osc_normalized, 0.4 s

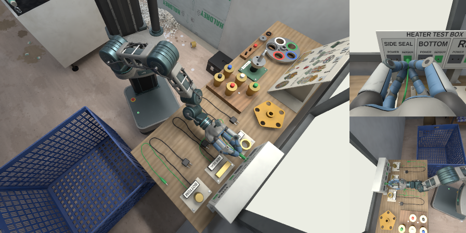R 781 203 130, 94 34 -4, 22 -67 -71, 6, tips 0 -13 158, 17 0 157, 0 13 158, -15 0 157. Base. Camera 798 -79 834, -36 14 -92, 41 91 -2

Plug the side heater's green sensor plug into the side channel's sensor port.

[0.024, 0.007, 0.030, 0.000, 0.000, 0.000, 0.93, 0.000, -0.016, 0.001, -0.034, 0.000, 0.001, 0.000, 0.008, -0.002, 0.032, 0.000, 0.003, 0.000, 0.000, 0.000]
